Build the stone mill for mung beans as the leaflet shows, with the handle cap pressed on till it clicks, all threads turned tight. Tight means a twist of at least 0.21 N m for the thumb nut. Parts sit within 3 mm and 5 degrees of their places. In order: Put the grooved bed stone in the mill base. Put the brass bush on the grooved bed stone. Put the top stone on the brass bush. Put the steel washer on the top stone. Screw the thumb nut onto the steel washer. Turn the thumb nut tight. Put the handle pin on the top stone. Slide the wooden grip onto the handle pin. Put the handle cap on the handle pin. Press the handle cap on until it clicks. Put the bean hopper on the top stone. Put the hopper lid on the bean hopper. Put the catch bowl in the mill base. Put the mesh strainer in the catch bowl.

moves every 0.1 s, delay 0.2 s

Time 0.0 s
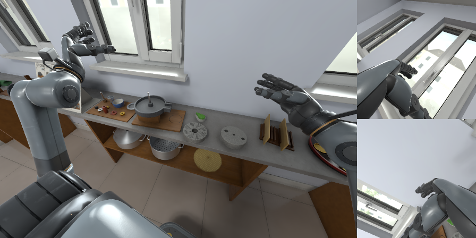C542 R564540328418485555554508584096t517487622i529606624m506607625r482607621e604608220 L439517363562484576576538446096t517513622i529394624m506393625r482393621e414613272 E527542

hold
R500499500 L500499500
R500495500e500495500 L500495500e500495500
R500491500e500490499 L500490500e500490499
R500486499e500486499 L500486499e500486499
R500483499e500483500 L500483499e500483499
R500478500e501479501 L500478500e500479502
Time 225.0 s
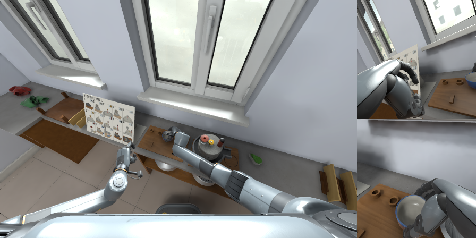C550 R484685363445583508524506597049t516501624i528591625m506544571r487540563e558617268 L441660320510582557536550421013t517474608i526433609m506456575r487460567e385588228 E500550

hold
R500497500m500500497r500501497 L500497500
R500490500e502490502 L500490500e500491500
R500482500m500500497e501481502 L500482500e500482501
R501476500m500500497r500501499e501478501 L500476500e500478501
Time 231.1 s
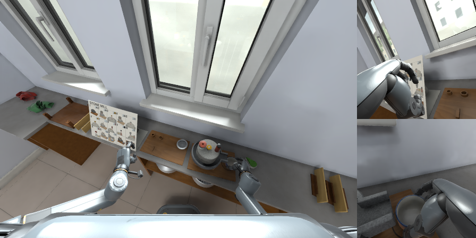C550 R592698318467584543586507551050t516501624i528591625m506545563r486543556e588614207 L440660320509582557537550422013t517474608i526433609m506456575r487460567e385588228 E500550

R498504500
hold
hold
hold
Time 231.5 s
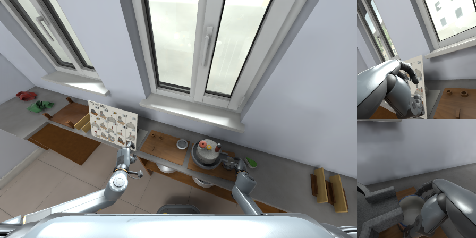C550 R589700319467584544586507551050t516501624i528591625m506545563r486543556e585616208 L440660320509582557537550422013t517474608i526433609m506456575r487460567e385588228 E500550

R500502500t502508501i499493500
Rt501503500i500498500
R500502500t499500500i500501500
Rt499499500i500501500
Rt499498500i500501500
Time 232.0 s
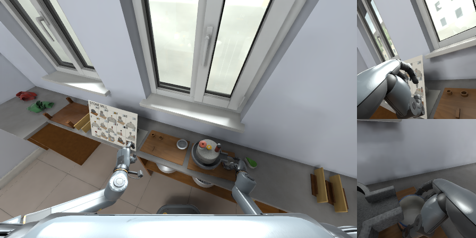C550 R589701319467584544586507551051t517501624i528591625m506545563r486543556e585616208 L440660320509582557537550422013t517474608i526433609m506456575r487460567e385588228 E500550

R500499500t500498500i500502500
R501496498t500494500i500506500m500500502r500499502
R503493496t500494500i500506500m500499506r500499505
R507489493i500504500m500500506r500499505
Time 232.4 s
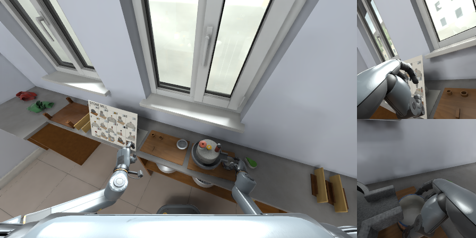C550 R589701319467584543586507551054t516499624i528593625m506545563r486543556e585616208 L440660320509582557537550422013t517474608i526433609m506456575r487460567e385588228 E500550

R511485491i500502500m500500506r500499506e514489489
R514485491t501499500m500500506r500499505e516487489
R516486490r500499504e515487489
R516486490m500499503e514487489
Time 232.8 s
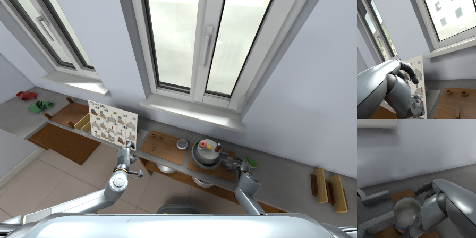C550 R592696316467584543586507551063t516493624i528600625m506545569r487541562e589613204 L441660320509582557537550422013t517474608i526433609m506456575r487460567e385588228 E500550

R516487491r500500501e513487490
R512491493m500500501r500500501e509490493
R508494496e506493496
R504497498e503497498
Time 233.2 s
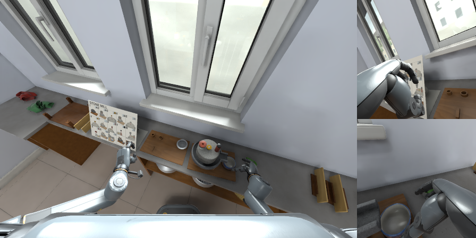C550 R599690312467584543586507551064t517492623i528600625m506544574r487540566e595607200 L440660320509582557537550422013t517474608i526433609m506456575r487460567e385588228 E500550

Re501499499
hold
hold
R493495498500499500500t500498499i500502499
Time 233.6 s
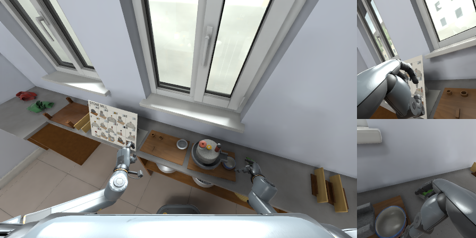C550 R601688311467584544586507551064t517492623i528600625m506544575r487540567e597605199 L440660320509582557537550422013t517474608i526433609m506456575r487460567e385588228 E500550

R485489496500498499500t500495499i501505499
R475482494499496498500
R467476492498494497500e507488490
R461472492498493497500e508487491
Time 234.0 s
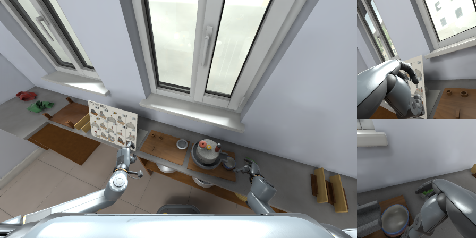C550 R597685309467584543585506553069t517489622i529604624m506544575r487540567e596604197 L440660320509582557537550422013t517474608i526433609m506456575r487460567e384588228 E500550

R459471493498493497500e507489493
R459471494498493497500e505492496
R460471495498493497500e504495499
R459471496498493497500e503499502
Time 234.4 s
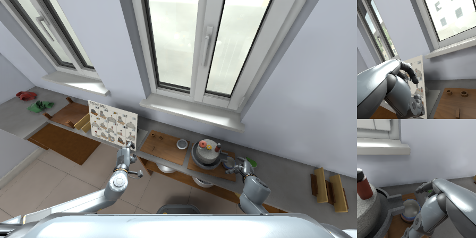C550 R580673306467587537579504561071t517487622i529605624m506544575r487540567e599599193 L440660320509582557537550422013t517474608i526433609m506456575r487460567e385588228 E500550

R458470498498493497500e502503505
R459470499498493497500e500507509
R459471501498493497500e498512513
R457473505498492496500e494519520
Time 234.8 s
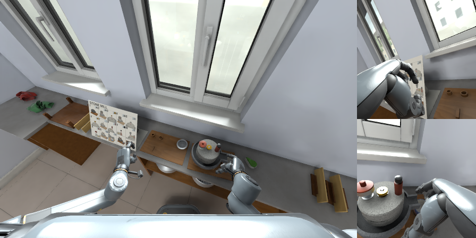C550 R562659304468590531572502569071t517487622i529605624m506544575r487540567e600598194 L440660320509582557537550422013t517474608i526433609m506456575r487460567e385588228 E500550

R456477510498491496500e489525528
R455484517497491496500e483530537
R457491524497491496500e479531544
R461500531497491496500e478527548
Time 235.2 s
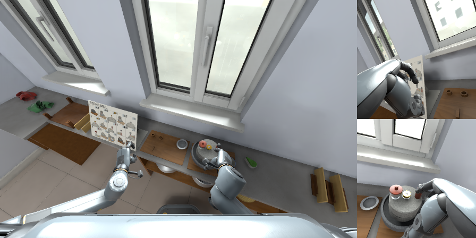C550 R542648307471592524563500578071t517487622i529605624m506544575r487540567e597606202 L440660320509582557537550422013t517474608i526433609m506456575r487460567e385588228 E500550

R466507536498492496500e478522549
R470513539498492497500e479516548
R474518539498493497500e481510544
R475520541498493497500e481506544
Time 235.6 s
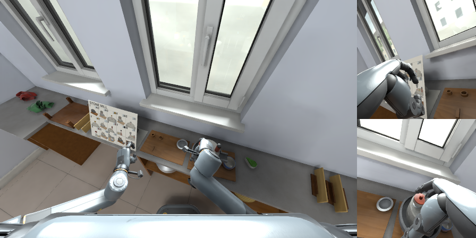C550 R526649320474595517552499585071t517487622i529605624m506544575r487540567e587619223 L441660320509582557537550422013t517474608i526433609m506456575r487460567e385588228 E500550

R477521541498493497500e481503542
R479524539498493497500e483500538
R482529536499493497500
R487536531499493497500
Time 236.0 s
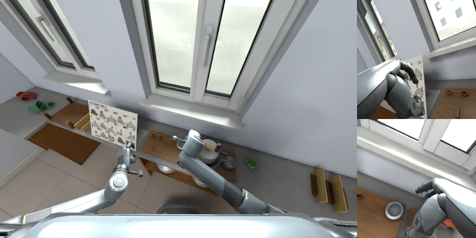C550 R515659338478597511542500591071t517487622i529605624m506544575r487540567e578622243 L440660320509582557537550422013t517474608i526433609m506456575r487460567e385588228 E500550

R491542525498493497500
R495545519498493497500
R499547515499494498500
R501542510500496499500e492496513
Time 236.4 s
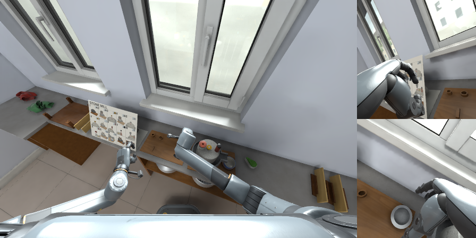C550 R508675351483598505532501595071t517487622i529605624m506544575r487540567e571620257 L440660320509582557537550422013t517474608i526433609m506456575r487460567e385588228 E500550

R502536505500497499500
R502527502
R501517500
R500508499
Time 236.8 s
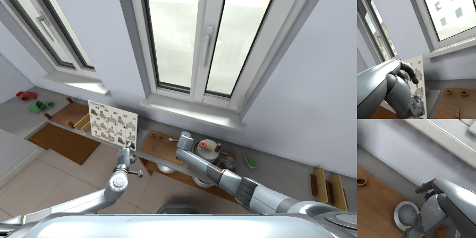C550 R508692354485599503526501597071t517487622i529605624m506544575r487540567e566619263 L440660320509582557537550422013t517474608i526433609m506456575r487460567e385588228 E500550

hold
R501501499
hold
hold
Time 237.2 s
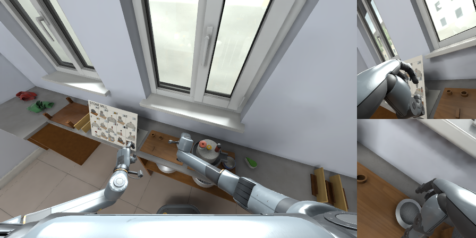C550 R508695354485599503526501597071t517487622i529605624m506544575r487540567e564619263 L440660320509582557537550422013t517474608i526433609m506456575r487460567e385588228 E500550

hold
R503503502
R506507505499500500500
R507512507
R506517508
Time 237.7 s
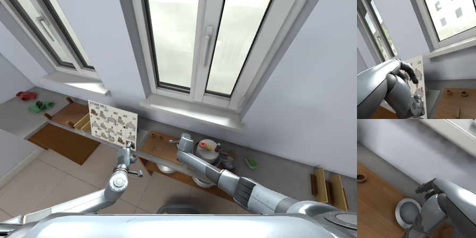C550 R509696355485599503526501597071t517487622i529605624m506544575r487540567e564619264 L440660320509582557537550422013t517474608i526433609m506456575r487460567e385588228 E500550

R503518505
R499516502
R499511501
R499507500
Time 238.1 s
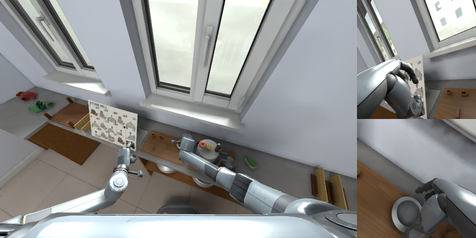C550 R511703357485599502526502597071t517487622i529605624m506544575r487540567e561618266 L440660320509582557537550422013t517474608i526433609m506456575r487460567e385588228 E500550

hold
R500501500
R500500500
hold
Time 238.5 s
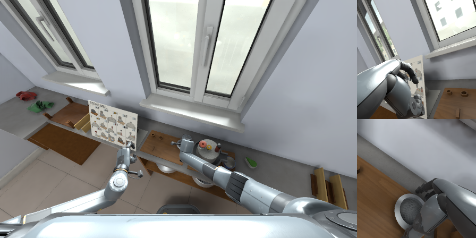C550 R511706358485599503526501597071t517487622i529605624m506544575r487540567e558617268 L440660320509582557537550422013t517474608i526433609m506456575r487460567e385588228 E500550

Rt500502501i499493502
Rt500504501i499491501
hold
Rt500507501i500496500
Ri500495500
